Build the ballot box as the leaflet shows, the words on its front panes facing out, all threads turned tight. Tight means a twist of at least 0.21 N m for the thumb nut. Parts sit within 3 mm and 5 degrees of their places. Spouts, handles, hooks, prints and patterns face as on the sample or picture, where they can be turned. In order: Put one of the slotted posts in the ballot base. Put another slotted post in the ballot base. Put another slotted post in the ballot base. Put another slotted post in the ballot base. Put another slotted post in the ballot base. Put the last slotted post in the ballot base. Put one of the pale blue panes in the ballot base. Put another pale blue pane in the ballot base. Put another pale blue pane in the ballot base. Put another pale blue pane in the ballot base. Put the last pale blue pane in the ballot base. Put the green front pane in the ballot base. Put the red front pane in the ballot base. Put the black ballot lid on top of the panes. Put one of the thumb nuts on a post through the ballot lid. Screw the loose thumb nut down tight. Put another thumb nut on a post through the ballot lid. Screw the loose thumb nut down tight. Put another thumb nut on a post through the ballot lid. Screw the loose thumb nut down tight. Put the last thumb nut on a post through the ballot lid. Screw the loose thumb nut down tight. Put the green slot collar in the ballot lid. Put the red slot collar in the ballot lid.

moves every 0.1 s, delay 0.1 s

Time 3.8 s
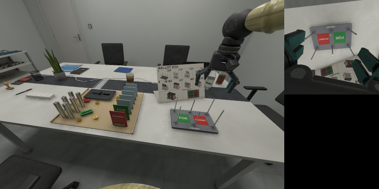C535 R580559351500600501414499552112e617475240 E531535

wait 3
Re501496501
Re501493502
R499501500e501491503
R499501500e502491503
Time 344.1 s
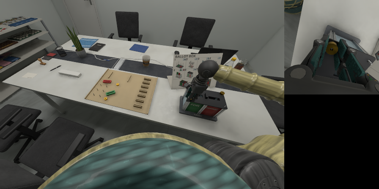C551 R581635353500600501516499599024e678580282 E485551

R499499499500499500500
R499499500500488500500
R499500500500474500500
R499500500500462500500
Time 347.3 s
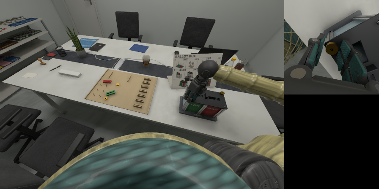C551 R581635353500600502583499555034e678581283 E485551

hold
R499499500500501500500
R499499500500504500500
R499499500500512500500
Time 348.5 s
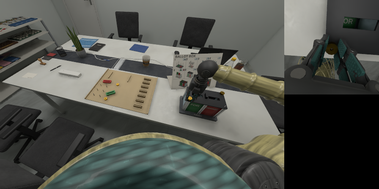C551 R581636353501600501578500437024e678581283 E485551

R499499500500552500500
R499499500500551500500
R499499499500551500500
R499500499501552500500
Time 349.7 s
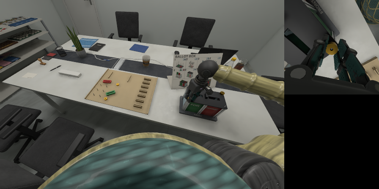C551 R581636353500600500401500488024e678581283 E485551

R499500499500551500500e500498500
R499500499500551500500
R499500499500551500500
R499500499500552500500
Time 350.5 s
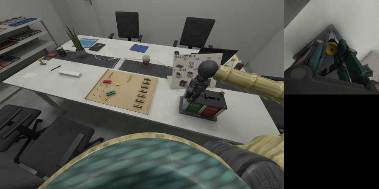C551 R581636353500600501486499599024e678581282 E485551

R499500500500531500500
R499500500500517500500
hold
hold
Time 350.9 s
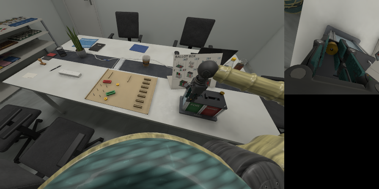C551 R581636354500600501516499599024e678581283 E485551

R499500499500501500514
R499500499500500500500
R499499500500488500500
R500499500500474500500
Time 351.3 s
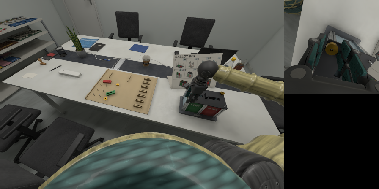C551 R581636353500600501509499600038e678581283 E485551

R500499500500462500500
R500500500500453500500
R499500500500449500500
R499500500500449500500
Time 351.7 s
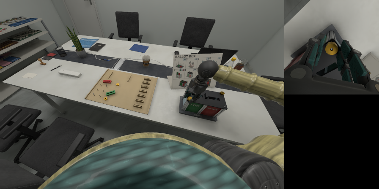C551 R581636353500600501446499584038e678581282 E485551

R499499500500449500500
R500499499500449500500
R500500499500449500500
R499500500500449500500
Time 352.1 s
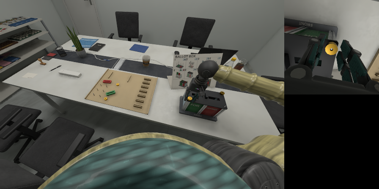C551 R581636353499600500402499522038e678581282 E485551

R499499500500449500500
R499499500500449500500
R500500500501449500500
R500500500501448500500
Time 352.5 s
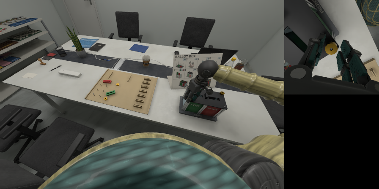C551 R581636353499600501415500447038e678581283 E485551

R500500499500448499500
R499499499500449499500
R499499500500449500500
R499500500500449500500
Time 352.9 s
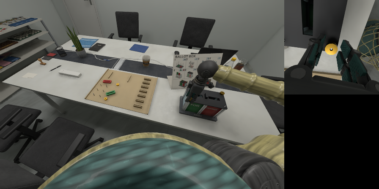C551 R581636353500600501477501403038e678581283 E485551

R500500500500449500500
R500500500500449500500
R499499500500449500500
R499499499500449500500
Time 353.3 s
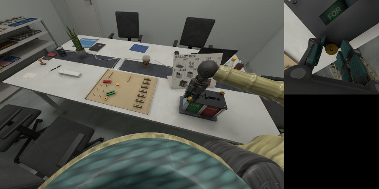C551 R581636353500600501552500415038e678581283 E485551

R499500500500448500500
R500500500501449500500
R500500500501449500500
R499499499500449500500
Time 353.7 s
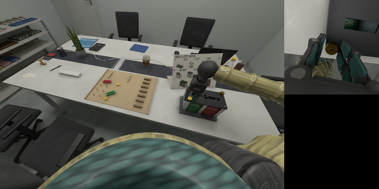C551 R581636353500600502597500476038e678581282 E485551

R499499499500448499500
R499500500500450499500
R500500500500459500500
R500499500500470500462
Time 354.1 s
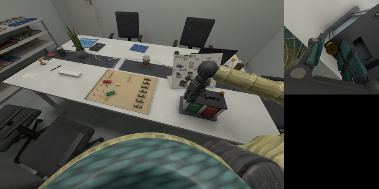C551 R581636353500600502589499546038e678581282 E485551

R499499500500483500500
R499500500500495500500
R499500500500502500500
R499500500500505500500
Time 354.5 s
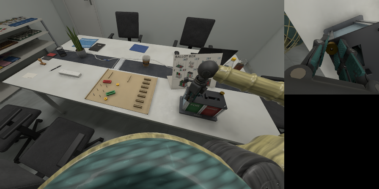C551 R581636353500600502582499558024e678581282 E485551

R499500500500512500500
R499500500500521500500
R499500500500534500500
R499500500500545500500
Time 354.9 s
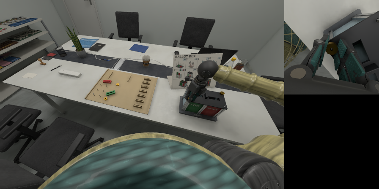C551 R581636353500600501596499529024e678581283 E485551

R499500500500550500500
R499500500500551500500
R499500500500550500500
R499500500500550500500
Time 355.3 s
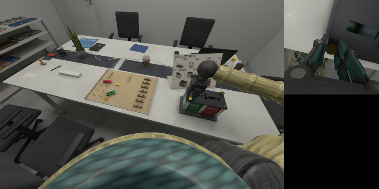C551 R581636353501600501589500455024e678581283 E485551

R499500500500551501500e500498500
R499500500500550501500
R499500499500550500500
R499500499500550500500
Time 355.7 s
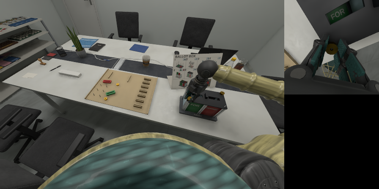C551 R581636353500600501534500406024e678580283 E485551

R499500499501551500500
R499500499501551500500
R499500499500550500500
R499500499500548500500
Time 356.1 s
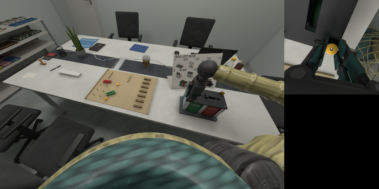C551 R581636353500600501459501409024e678580283 E485551

R499500499500540500500
R499500499500530500500
R499500499500526500500
R499500499500525500500
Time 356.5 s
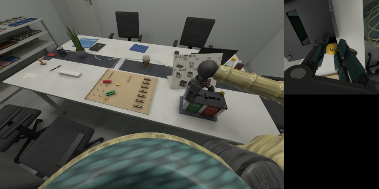C551 R581636353500600500420500440024e678581283 E485551

R499500499500525500500
R499500499500525500500
R499500499500525500500
R499500499500524500500
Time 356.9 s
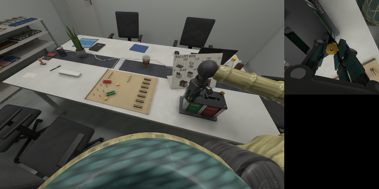C551 R581636353500600500403500474024e678581283 E485551

R499500499500518500500
R499500499500512500500
R499500499500509500500
R499500499500509500500
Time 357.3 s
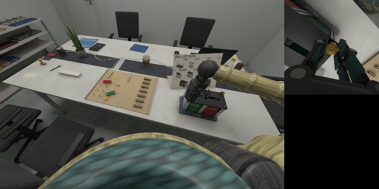C551 R581636353500600501400500493024e678581283 E485551

R499499500500499500500
hold
hold
hold
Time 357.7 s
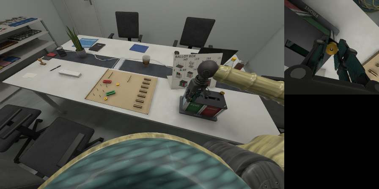C551 R581636353500600500400500494024e678581283 E485551

hold
R499499500500499500520
hold
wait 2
R500500499
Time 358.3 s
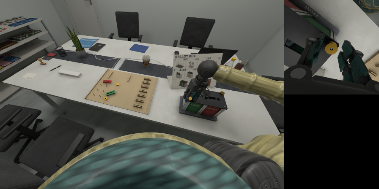C551 R581636354500600500400500493044e678581283 E485551

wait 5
R500499500
hold
hold
hold
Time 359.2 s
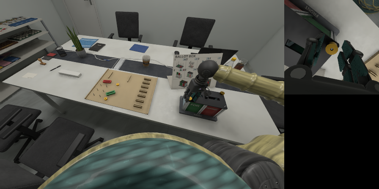C551 R581636353500600500400500493044e678581283 E485551

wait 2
Re500496501
hold
R499500500
Re501496501
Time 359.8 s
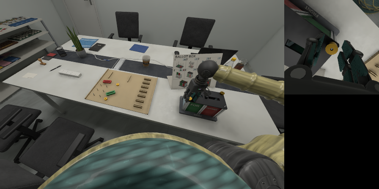C551 R581636354500600500400500493044e678580283 E485551

hold
hold
Re501496500
hold
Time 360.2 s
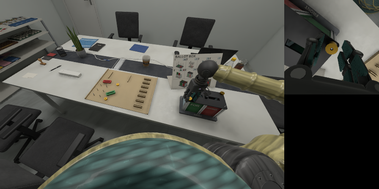C551 R581636354500600500400500493044e678579283 E485551

hold
hold
hold
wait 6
R499494500500498500500
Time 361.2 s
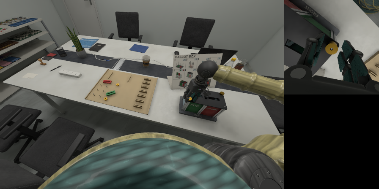C551 R581636354500600500400500493044e678578283 E485551

R498487500500497500500
R494480502500496500500
R489477505500494500500
R483484508500492500500
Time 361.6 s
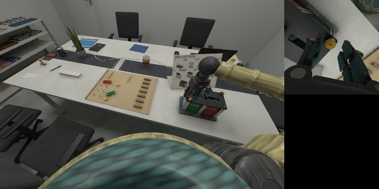C551 R579629355500600501401500486044e677577286 E485551

R477493511500491500500
R468500516500490500500
R459502520500489500500
R452503523500488500500
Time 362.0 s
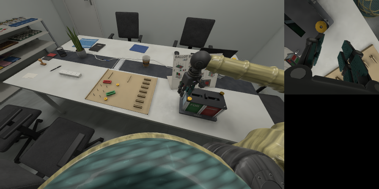C551 R565627362500600500404500471044e670569304 E485551

R450503524500488500500
R450503524500488500500e464481556
R450503524500487501500
R450504525500487501500
